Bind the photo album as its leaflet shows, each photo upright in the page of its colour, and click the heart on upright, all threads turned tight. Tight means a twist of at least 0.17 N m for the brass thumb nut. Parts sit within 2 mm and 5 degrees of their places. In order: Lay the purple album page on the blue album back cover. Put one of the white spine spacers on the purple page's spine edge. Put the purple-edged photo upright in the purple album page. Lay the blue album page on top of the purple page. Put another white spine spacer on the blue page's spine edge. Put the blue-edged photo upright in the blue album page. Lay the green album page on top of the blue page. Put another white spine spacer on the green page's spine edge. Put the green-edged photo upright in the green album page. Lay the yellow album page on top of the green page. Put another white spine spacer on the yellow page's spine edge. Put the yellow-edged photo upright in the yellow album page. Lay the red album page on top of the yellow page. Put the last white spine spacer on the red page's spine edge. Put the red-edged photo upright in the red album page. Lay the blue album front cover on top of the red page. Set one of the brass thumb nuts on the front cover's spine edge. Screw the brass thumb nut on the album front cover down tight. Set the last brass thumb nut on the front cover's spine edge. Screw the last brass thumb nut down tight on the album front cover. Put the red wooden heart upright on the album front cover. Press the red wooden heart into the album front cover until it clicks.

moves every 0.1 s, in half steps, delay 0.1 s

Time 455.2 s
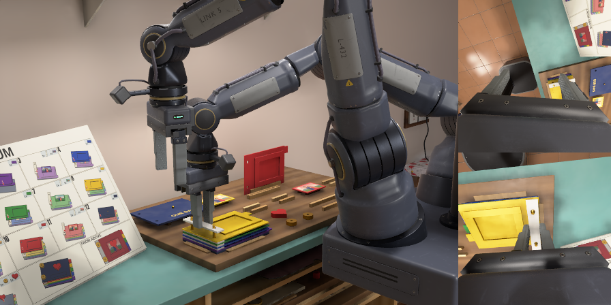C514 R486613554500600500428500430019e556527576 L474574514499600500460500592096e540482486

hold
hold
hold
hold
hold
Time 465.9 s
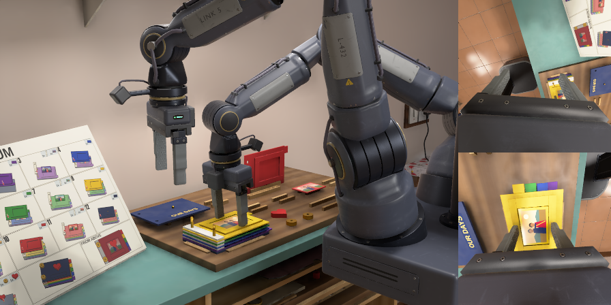C514 R501615569507600506570500429063e561521594 L474574514499600500460500592096e540482486

R527414537500500502460
R529412563498500502500
R532420588e557460561
R531444611498500502470
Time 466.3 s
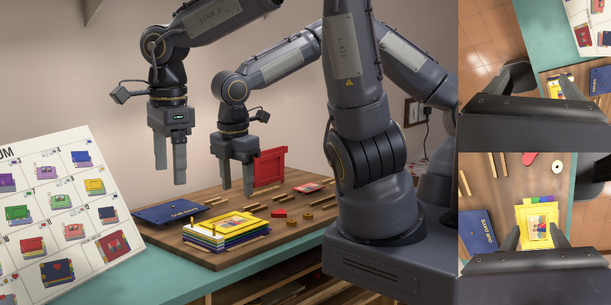C514 R505599577505600506570501429050e570510600 L474574514499600500460500592096e540482486

R529464623496500503500
R526478628496500503500
R526484628499500504500
R525484626499500504500
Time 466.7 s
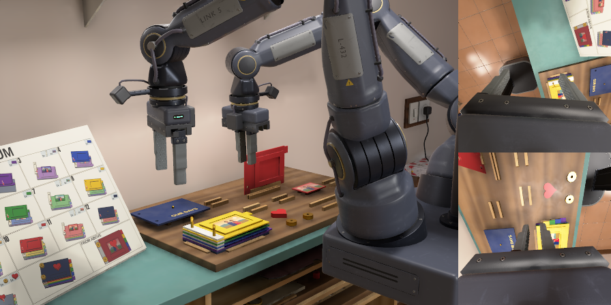C514 R511590601503600503570500429020e582506614 L474574514499600500460500592096e540482486

R526484628499500504500
R524484628498500502500
R526484630498500502500
R527486623498500502500
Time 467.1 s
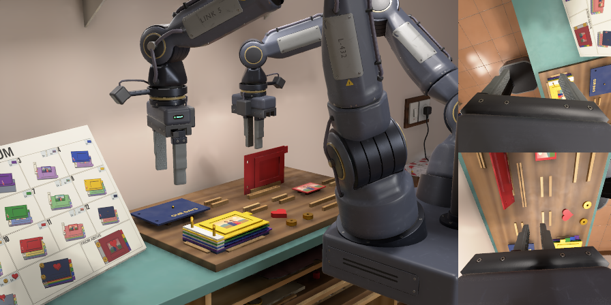C514 R516587628500600502570501429020e591506624 L474574514499600500460500592096e540482486

R528492615
R531510595500502502500
R532526570
R530528544
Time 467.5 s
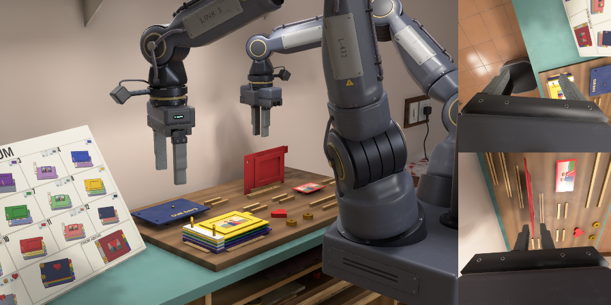C514 R521586652499600501570501428020e596510632 L474574514499600500460500592096e540482486

R522522525
R514512510
hold
hold
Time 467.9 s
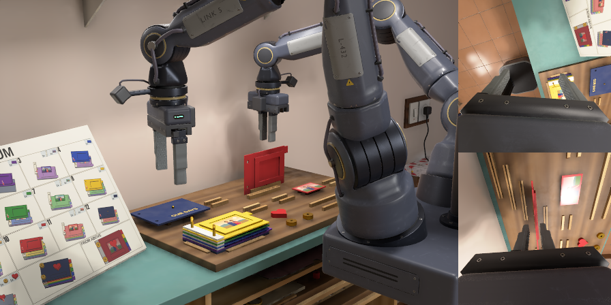C514 R526591659499600501570502428020e598511635 L474574514499600500460500592096e540482486

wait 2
R502514498
R502528498
R502534500
R502528500
